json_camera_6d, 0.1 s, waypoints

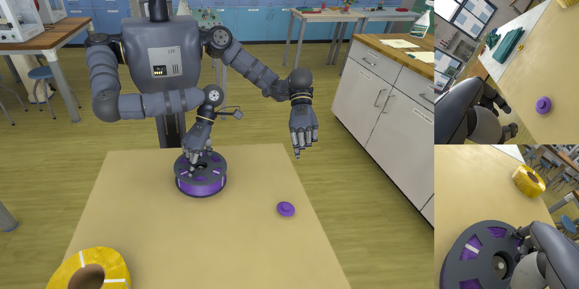R -53 64 821, 1 80 60, -51 52 -68, 74, tips 10 -14 121, 14 107 123, 6 43 74, -10 40 66, -21 39 59. L 237 22 739, 14 94 33, 28 -35 89, 7, tips 15 -31 124, 15 -63 126, 7 -44 74, -10 -40 66, -22 -39 59. Base. Camera 621, 1 -79 -61
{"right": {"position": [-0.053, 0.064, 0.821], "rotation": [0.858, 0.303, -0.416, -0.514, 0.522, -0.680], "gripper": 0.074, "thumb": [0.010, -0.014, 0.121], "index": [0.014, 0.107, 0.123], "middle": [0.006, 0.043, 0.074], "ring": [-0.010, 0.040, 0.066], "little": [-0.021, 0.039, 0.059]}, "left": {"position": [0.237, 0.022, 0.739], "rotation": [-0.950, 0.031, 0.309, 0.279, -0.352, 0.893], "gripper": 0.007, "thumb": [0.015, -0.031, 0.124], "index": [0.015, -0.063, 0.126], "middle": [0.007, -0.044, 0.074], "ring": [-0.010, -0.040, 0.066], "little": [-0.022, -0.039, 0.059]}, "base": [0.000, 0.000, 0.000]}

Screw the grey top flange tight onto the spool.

{"right": {"position": [-0.056, 0.083, 0.835], "rotation": [0.843, 0.330, -0.424, -0.537, 0.515, -0.668], "gripper": 0.059, "thumb": [0.024, -0.009, 0.123], "index": [0.008, 0.095, 0.126], "middle": [0.006, 0.043, 0.074], "ring": [-0.010, 0.040, 0.066], "little": [-0.022, 0.040, 0.059]}, "left": {"position": [0.238, 0.027, 0.738], "rotation": [-0.950, 0.029, 0.312, 0.282, -0.354, 0.892], "gripper": 0.007, "thumb": [0.015, -0.031, 0.124], "index": [0.015, -0.063, 0.125], "middle": [0.006, -0.044, 0.073], "ring": [-0.010, -0.040, 0.066], "little": [-0.021, -0.039, 0.060]}, "base": [0.001, 0.000, 0.001]}
